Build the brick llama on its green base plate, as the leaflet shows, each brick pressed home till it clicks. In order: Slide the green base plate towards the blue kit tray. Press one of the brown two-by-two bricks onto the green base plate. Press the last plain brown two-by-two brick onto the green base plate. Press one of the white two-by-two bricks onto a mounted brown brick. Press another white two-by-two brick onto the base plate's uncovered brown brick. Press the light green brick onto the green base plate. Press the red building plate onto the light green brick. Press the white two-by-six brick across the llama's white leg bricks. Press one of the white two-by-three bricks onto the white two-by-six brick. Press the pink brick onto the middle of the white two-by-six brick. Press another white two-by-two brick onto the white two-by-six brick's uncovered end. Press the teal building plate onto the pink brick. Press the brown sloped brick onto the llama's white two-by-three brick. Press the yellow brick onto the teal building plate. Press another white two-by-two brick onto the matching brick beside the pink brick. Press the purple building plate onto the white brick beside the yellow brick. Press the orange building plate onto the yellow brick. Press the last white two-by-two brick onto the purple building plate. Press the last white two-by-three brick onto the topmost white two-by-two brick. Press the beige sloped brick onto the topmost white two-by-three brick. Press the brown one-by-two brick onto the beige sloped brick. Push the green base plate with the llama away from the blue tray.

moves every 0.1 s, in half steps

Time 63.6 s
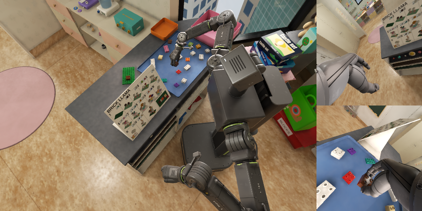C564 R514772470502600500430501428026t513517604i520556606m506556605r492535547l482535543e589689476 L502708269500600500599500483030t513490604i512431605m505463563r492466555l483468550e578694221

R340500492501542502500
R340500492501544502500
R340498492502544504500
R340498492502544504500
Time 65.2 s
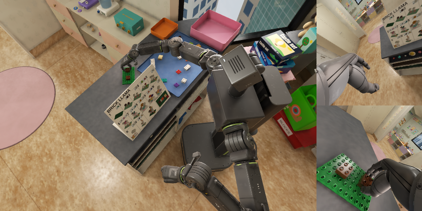C564 R424781467500600499400500493026t513517604i519556606m506556605r492535547l482535542e517717457 L501708269500600500599500483030t513490604i512431605m505463563r492466555l483468550e578695221

R503516501
R503512501
hold
R502504499
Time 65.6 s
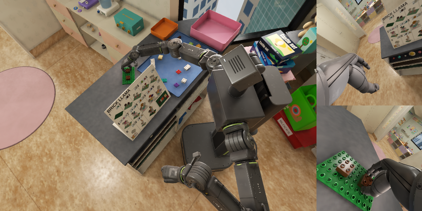C564 R424783467500600499400500494026t513517604i519556606m506556605r492535547l482535542e517718457 L501708269500600500599500483030t513490604i512431605m505463563r492466555l483468550e578694221

hold
Rt503522494r500501500
hold
hold
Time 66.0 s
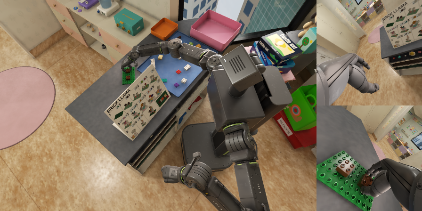C564 R424783467500600500400500494026t513517604i519556606m506556605r492536547l482535542e516718456 L502708269500600500599500483030t513490604i512431605m505463563r492466555l483468550e578694221

hold
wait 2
R502498499
R502496499
R502496499500496500500
